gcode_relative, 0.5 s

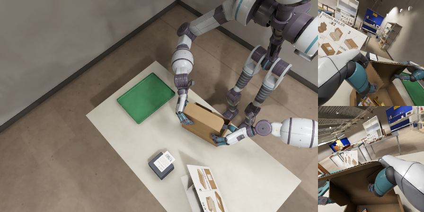R 641 -38 973, -3 83 -56, 100 5 2, 8, tips 18 45 151, 30 73 154, 6 74 154. L 593 116 978, 14 -81 -57, -98 -18 2, 48, tips 21 -23 153, 30 -92 154, 6 -92 155. Base. Camera 1093 352 2291, -25 -41 -88, -74 67 -10

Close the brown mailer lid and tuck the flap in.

T1 G91 G1 X0.0 Y0.0 Z0.0 A0.0 B0.0 C0.0 S0.0
T2 G91 G1 X2.2 Y-4.7 Z0.7 A0.0 B0.0 C0.0 S40.2
T2 M100 (index) 0.0 7.4 0.0
T2 M100 (middle) 0.0 9.4 0.0
